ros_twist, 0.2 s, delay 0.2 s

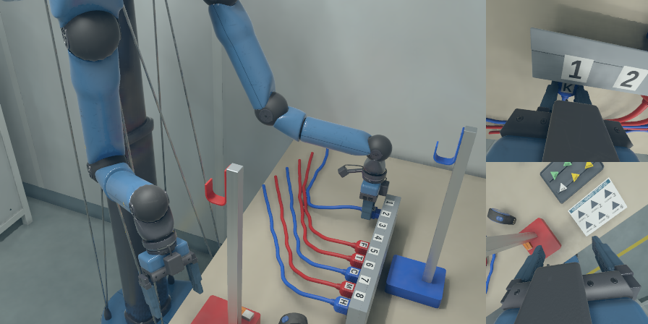R 384 -342 191, 33 -9 -94, -26 -97 0, 94. L 534 336 55, 1 1 -100, 20 -98 0, 33. Base. Camera 931 -881 1051, -48 68 -56, 81 58 1

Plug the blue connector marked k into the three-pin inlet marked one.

right_twist: {linear: {x: 0.000, y: 0.000, z: 0.000}, angular: {x: 0.00, y: 0.00, z: 0.00}}
right_gripper: {position: 0.094}
left_twist: {linear: {x: 0.066, y: 0.011, z: 0.000}, angular: {x: 0.02, y: -0.03, z: 0.03}}
left_gripper: {position: 0.000}
cmd_vel: {linear: {x: 0.000, y: 0.000}, angular: {z: 0.00}}
